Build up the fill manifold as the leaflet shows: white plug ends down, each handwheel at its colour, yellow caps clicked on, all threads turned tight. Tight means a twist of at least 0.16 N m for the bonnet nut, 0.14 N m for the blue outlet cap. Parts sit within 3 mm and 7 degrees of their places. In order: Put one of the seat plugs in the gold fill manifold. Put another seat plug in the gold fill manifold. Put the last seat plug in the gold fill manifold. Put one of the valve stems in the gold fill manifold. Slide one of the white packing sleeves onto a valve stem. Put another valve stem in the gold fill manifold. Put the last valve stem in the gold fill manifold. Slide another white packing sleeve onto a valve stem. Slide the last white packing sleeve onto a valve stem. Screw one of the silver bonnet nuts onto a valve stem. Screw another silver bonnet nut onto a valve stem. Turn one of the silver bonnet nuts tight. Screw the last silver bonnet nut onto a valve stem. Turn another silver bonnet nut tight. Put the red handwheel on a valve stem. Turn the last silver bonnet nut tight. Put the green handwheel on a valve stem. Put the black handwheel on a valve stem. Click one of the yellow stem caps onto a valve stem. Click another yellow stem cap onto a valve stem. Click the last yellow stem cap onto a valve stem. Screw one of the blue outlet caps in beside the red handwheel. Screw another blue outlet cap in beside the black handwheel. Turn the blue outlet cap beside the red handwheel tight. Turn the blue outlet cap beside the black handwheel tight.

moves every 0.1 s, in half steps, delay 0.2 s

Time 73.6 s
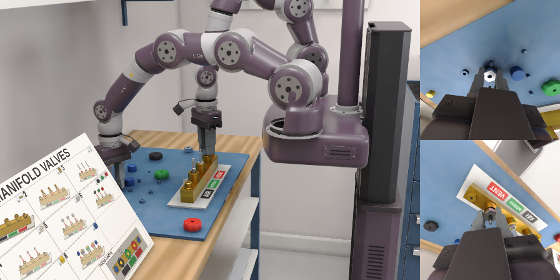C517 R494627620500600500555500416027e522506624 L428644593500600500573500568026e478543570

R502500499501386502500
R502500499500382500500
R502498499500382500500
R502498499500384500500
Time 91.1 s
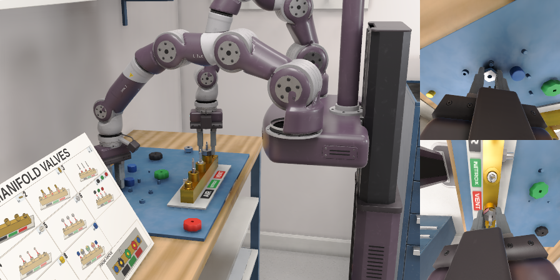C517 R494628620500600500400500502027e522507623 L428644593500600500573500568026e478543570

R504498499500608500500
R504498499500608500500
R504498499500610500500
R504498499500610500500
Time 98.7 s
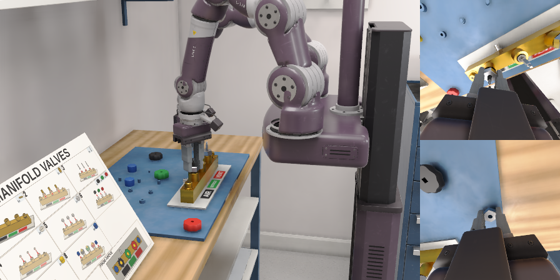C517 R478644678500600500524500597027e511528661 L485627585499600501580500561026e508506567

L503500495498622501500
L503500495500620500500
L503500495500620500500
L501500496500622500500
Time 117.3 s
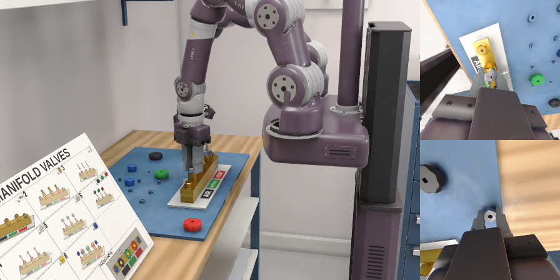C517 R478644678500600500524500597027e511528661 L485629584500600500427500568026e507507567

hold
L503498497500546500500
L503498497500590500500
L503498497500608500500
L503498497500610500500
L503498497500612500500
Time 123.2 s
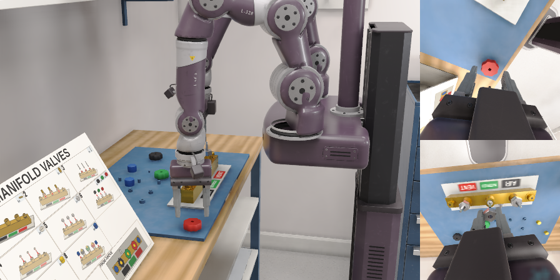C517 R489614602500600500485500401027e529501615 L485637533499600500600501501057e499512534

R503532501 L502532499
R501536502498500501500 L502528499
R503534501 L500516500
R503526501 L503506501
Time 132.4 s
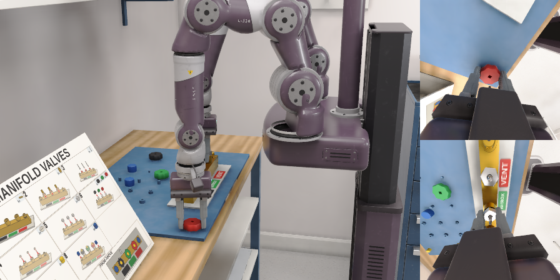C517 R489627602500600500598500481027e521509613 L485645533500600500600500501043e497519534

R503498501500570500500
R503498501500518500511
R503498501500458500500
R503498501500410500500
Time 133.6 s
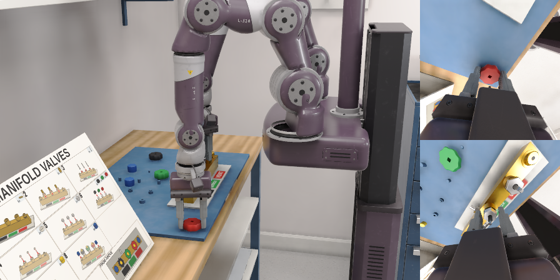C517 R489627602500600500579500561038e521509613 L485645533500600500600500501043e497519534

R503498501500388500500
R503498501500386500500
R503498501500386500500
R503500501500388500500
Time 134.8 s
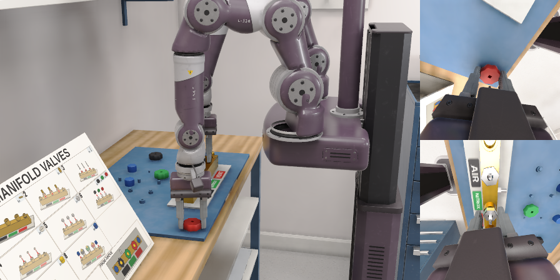C517 R489627602500600500400500498038e521509613 L485645533500600500600500501043e497519534

R503500501500544500500
R503500501500590500500
R503500501500610500500
R503500501500612500495
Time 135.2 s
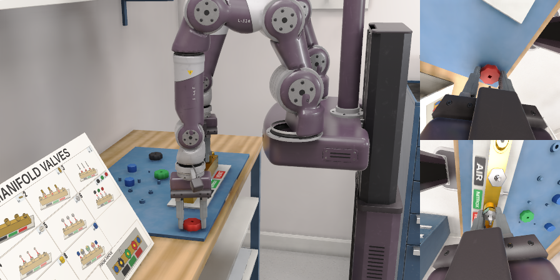C517 R489627602499600500400499501027e521509613 L485645533500600500600500501043e497519534

R503500501500612500500
R503500501500612500500
R503500501500612500500
R503500501500614500500
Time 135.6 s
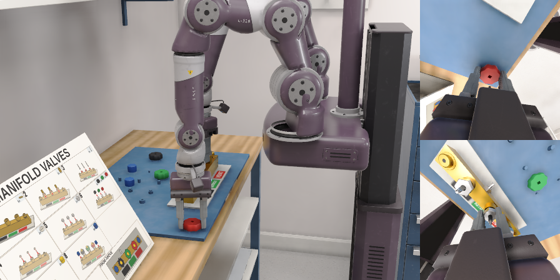C517 R489627602499600500434500575027e521509613 L485645533500600500600500501043e497519534

R503500501500612500500
R503500501500612500500
R503500501500612500500
R503500501498612501500
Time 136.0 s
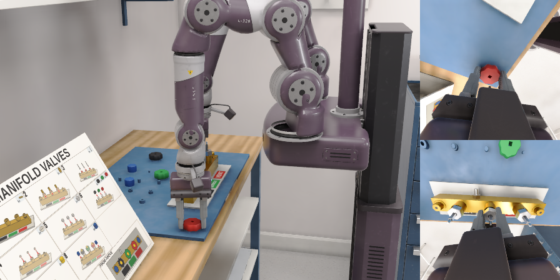C517 R489627602500600500501500600027e521509613 L485645533500600500600500501043e497519534

R503500501498612501500
R503500501500614500500
R503500501500612500500
R503500501498612501500
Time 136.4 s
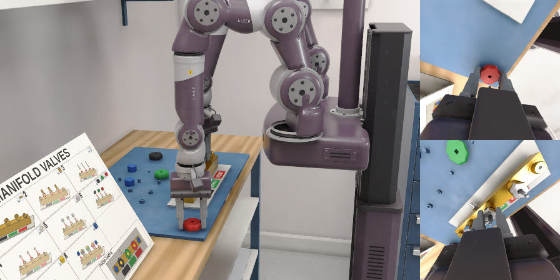C517 R489628602500600500581500558027e521509613 L485645533500600500600500501043e497519534

R503500501500614500500
R503500501500612500500
R503500501500612500500
R503500501500606500500
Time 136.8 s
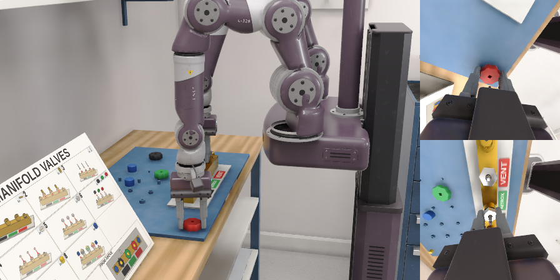C517 R489628602500600500598500478027e521509613 L485645533500600500600500501043e497519534

R503498501500566500500
R503498501500524500500
hold
hold
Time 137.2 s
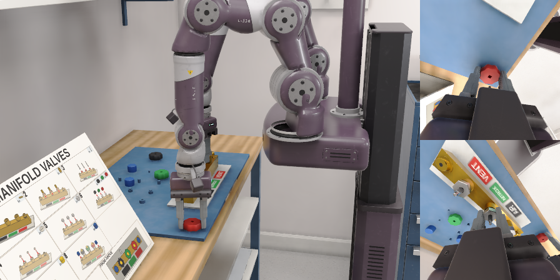C517 R489628602500600500569500427027e521509613 L485645533500600500600500501043e497519534

R503498501500454500511
R503498501500406500500
R503498501500388500500
R503500501500388500500
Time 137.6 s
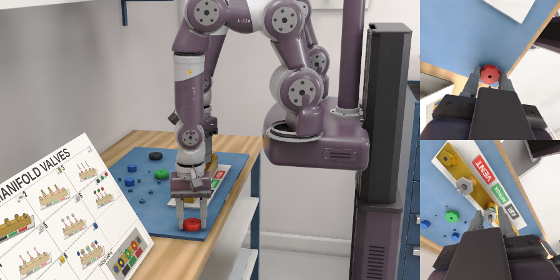C517 R489628602500600500576500435036e521509613 L485645533500600500600500501043e497519534

R503500501500388500500
R503498501498386501500
R503498501498388501500
R503498501500388500500
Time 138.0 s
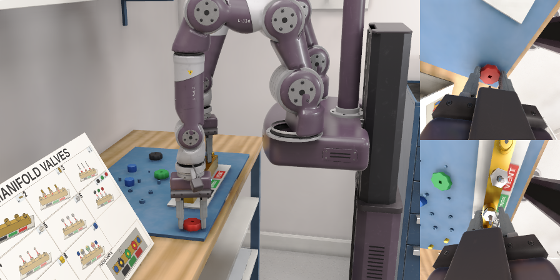C517 R489628602500600500597500524038e521509612 L485645533500600500600500501043e497519534

R503498501500388500500
R503498501500388500500
R503500501500388500500
R503500501500388500500
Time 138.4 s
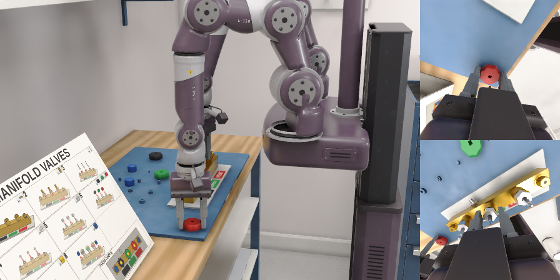C517 R489628602500600500548500588038e521509613 L485645533500600500600500501043e497519534

R503498501500388500500
R503498501500386500500
R503498501501388502500
R503498501501388502500
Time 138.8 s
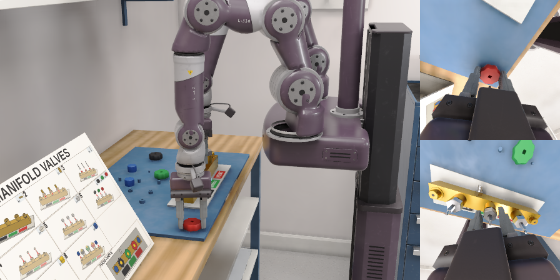C517 R489628602500600500467500594038e521509613 L485645533500600500600500501043e497519534

R503498501500388500500
R503498501500386500500
R503500501500386500500
R503500501500394500500
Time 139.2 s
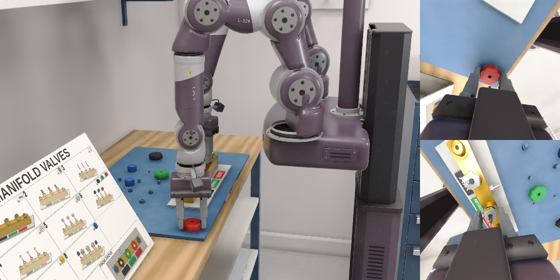C517 R490628602500600500408500538038e521509613 L485645533500600500600500501043e497519534

R502498499500434500500
R502498499501484502485
R503498501501544502500
R503498501500590500500
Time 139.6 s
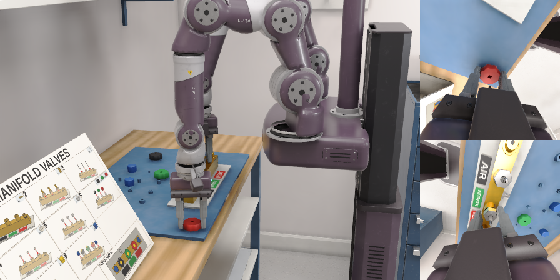C517 R489628602500600500402500479038e521509613 L485645533500600500600500501043e497519534

R503498501500610500500
R503498501500612500500
R503498501500612500494
R503498501498614501500
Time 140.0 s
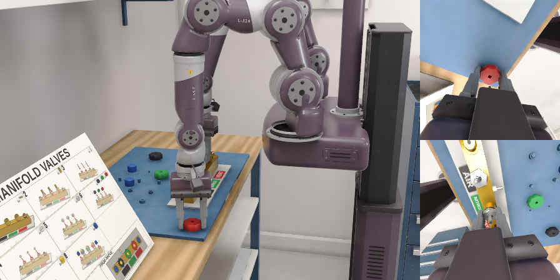C517 R489628602499600500409499541027e521509613 L485645533500600500600500501043e497519534

R503498501498612501500
R503498501500612500500
R503498501500614500500
R503498501498614501500
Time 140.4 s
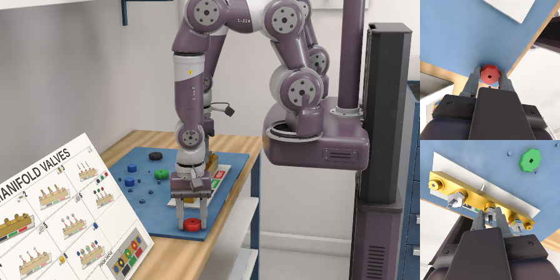C517 R489628602500600500470500595027e521509613 L485645533500600500600500501043e497519534

R503498501500612500500
R503498501500612500500
R503498501498612501500
R503498501500612500500
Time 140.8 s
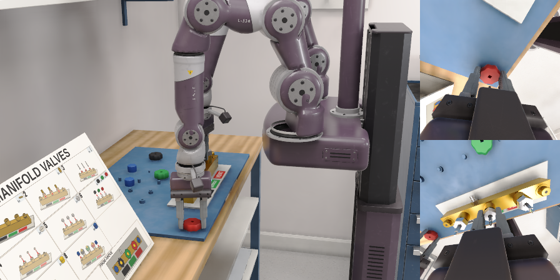C517 R489628602500600500551500586027e521509613 L485645533500600500600500501043e497519534

R503498501500612500500
R503498501500614500500
R503498501500614500500
R503498503500612500500
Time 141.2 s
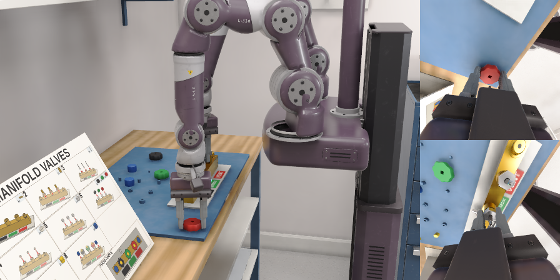C517 R489628602500600500598500520027e521509613 L485645533500600500600500501043e497519534

R503498503500612500500
R503498503500604500500
R503498501500566500500
R503498501500516500511
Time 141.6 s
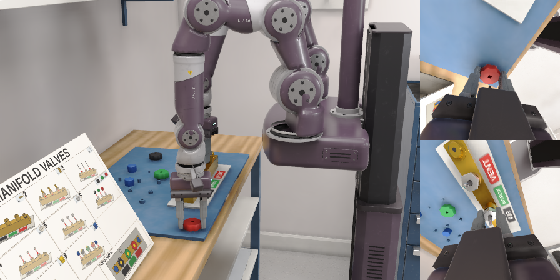C517 R489628602500600500581500441027e521509613 L485645533500600500600500501043e497519534

R503498501500458500500
R503498501500412500500
R503498501500392500500
R503498501500388500500
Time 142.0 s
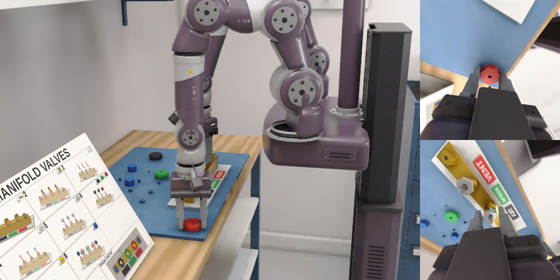C517 R489628602500600500583500444038e521509613 L485645533500600500600500501043e497519534

R503500501500386500500
R503500501498386501500
R503498501498388501500
R503498501500388500500
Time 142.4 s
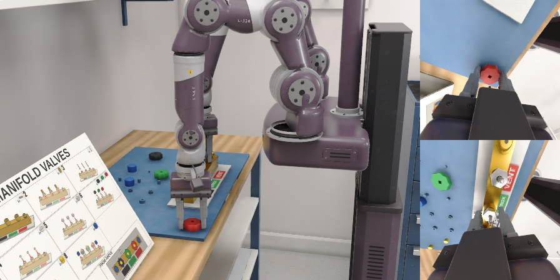C517 R489628602500600500597500524038e521509613 L485645533500600500600500501043e497519534

R503498501500388500500
R503498501500388500500
R503498501500386500500
R503500501500386500500
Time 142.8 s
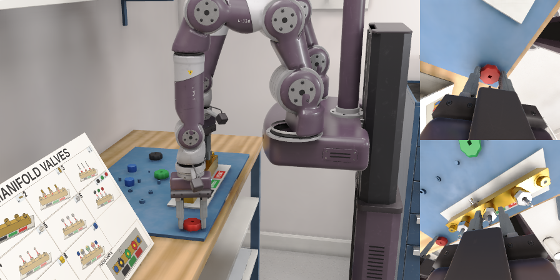C517 R489628602500600500548500588038e521509613 L485645533500600500600500501043e497519534

R502500499500388500500
R503498501500388500500
R503498501500388500500
R503498501501388502500
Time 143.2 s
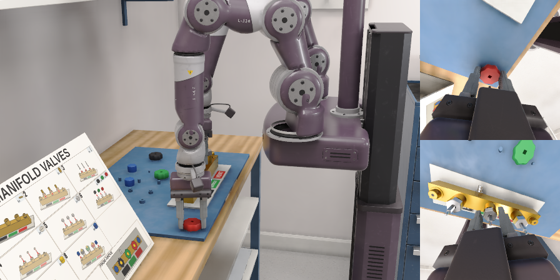C517 R489628602500600500466500594038e521509613 L485645533500600500600500501043e497519534

R503498501501388502500
R503498501500388500500
R503498501500388500500
R503500501500396500500
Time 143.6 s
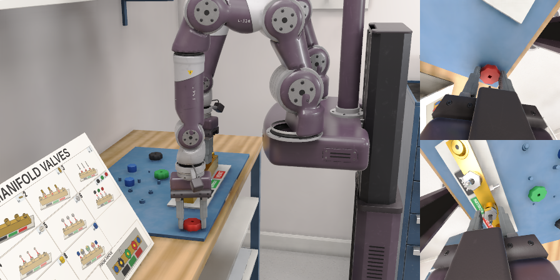C517 R489628602499600500407499538038e521509613 L485645533500600500600500501043e497519534

R503500501500434500500
R502498499500476500485
hold
R503498501
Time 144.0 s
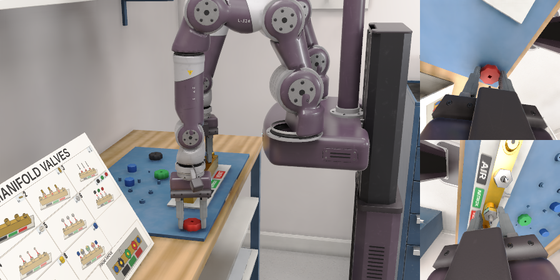C517 R489628602500600500402500478038e521509613 L485645533500600500600500501043e497519534

hold
hold
R503498501500500500495
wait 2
R503498501500546500500
R503498501500590500500
R503498501500608500500
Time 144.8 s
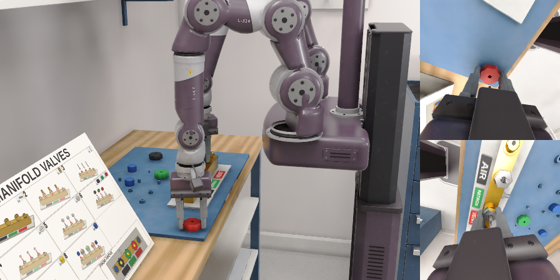C517 R489628602500600500402500478027e521509613 L485645533500600500600500501043e497519534

R503498501500608500500
R503498501500608500500
R503498501500608500500
R503498501500610500500
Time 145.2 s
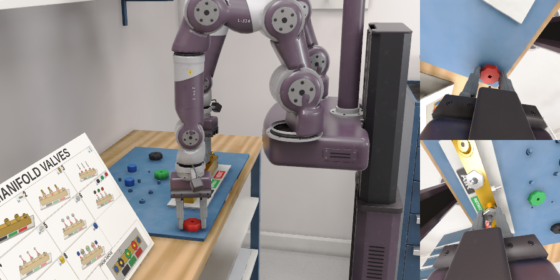C517 R489628602500600500413500549027e521509613 L485645533500600500600500501043e497519534

R503498501500610500500
R503498501500608500500
R503498501500608500500
R503498501500608500500
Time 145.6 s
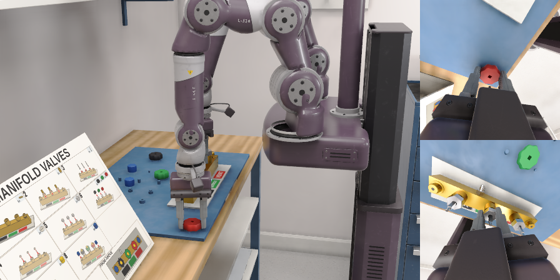C517 R489628602500600500475500597027e521509613 L485645533500600500600500501043e497519534

R503498501500608500500
R503498501500608500500
R503498501500608500500
R503498501500608500500
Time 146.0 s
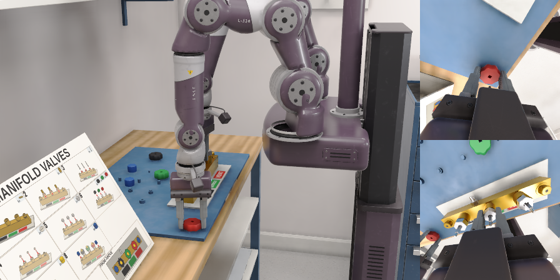C517 R489628602500600500553500585027e521509613 L485645533500600500600500501043e497519534

R503498501500602500500
R503498501500566500500
hold
hold
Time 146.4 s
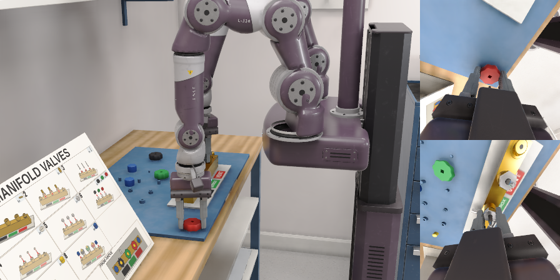C517 R489628602500600500597500524029e521509613 L485645533500600500600500501043e497519534

hold
R503498501500504500509
hold
hold
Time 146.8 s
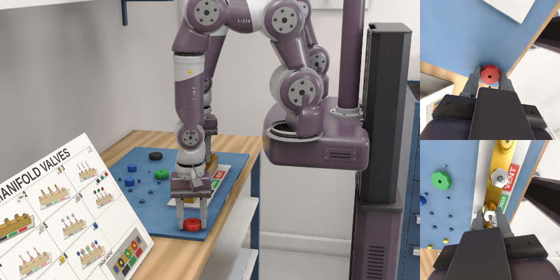C517 R489628602500600500599500514029e521509613 L485645533500600500600500501043e497519534

hold
R503492501
R503480501
R503462501 L503492503
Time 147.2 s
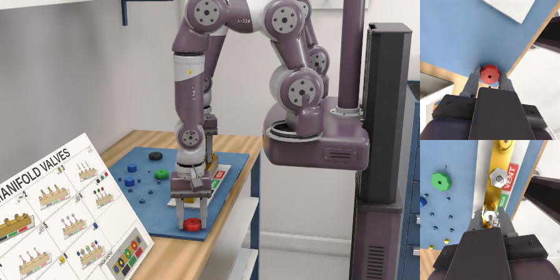C517 R489628602500600500599500512038e521509613 L485645533500600500600500501043e497519534

R503444503 L502480508e514486506
R501444510500496500500 L505460522e536468520
R495458525500490500500 L509436543500498500500
R489476550500480500519 L510414566500496500500
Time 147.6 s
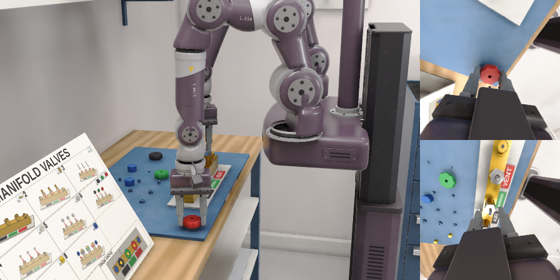C517 R489619602499600500599501513038e525504614 L485642534499600500600501501043e498517535

R479490572500470500500 L511402589500496500500
R472498591500464500500 L514406603501496497500
R471500601500460500500 L515420608501496497500
R469500606503456501500e493504530 L515442608503496497500e534468540
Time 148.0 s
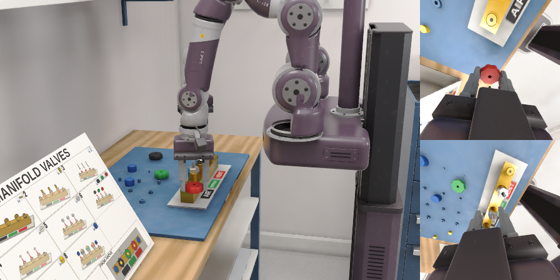C517 R485614614500600499596500529038e527501620 L487624549498600499600502503043e512504544

R467498607503454501500e480512555 L515468608503494497500e509484522
R465500610502454499500 L515488608e504502547
R465504610503456501500 L516496610502496499500e500508552
R467508609503456501500 L516498610504494499500e499514555
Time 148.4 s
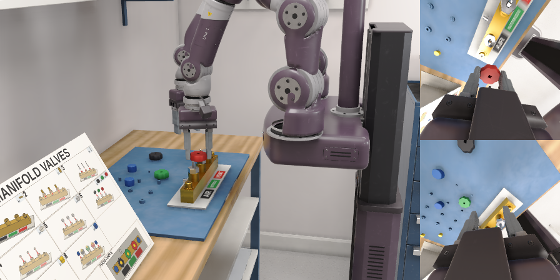C517 R478614636500600499581501558057e523503632 L489614572499600499600501507043e521497553

R469514608503456501500 L516498610504494499500e499518555
R469520602503458501500 L515498608504496499500e499520557
R473524588503462501500 L515498608502496499500e500522559
R479522567503472501500 L515500600502494499500e501524556
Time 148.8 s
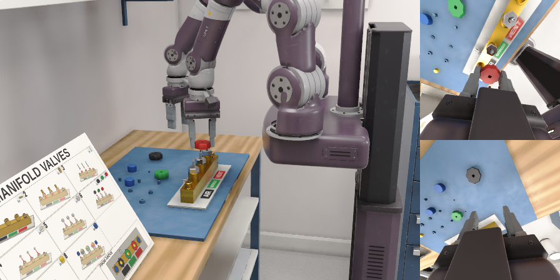C517 R471617660500600499559501581057e517508644 L492613596499600499599501511043e521499564

R487514544503482501500 L513500588e501524548
R493508523503490501500 L511502568504498499500e500522540
R498502507 L508508544e499518530
L505510522503498501500e498514520
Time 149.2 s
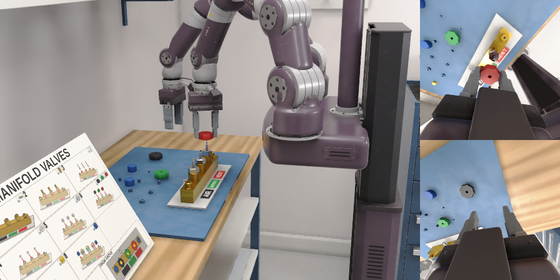C517 R466621673500600499543501590057e513515653 L494613617499600499599501514043e521504576

L502504508e498506507
Le499502503
hold
hold
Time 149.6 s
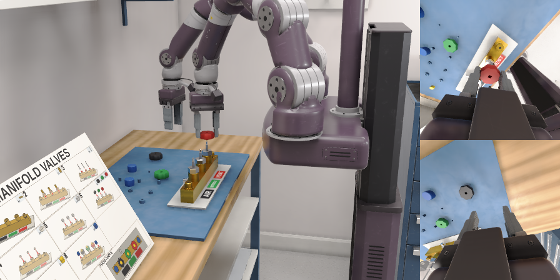C517 R466621673500600500542500591057e513516653 L495615621499600500599501515043e521507580

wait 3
R501496496 L500500494
R500496494
L501498496
hold
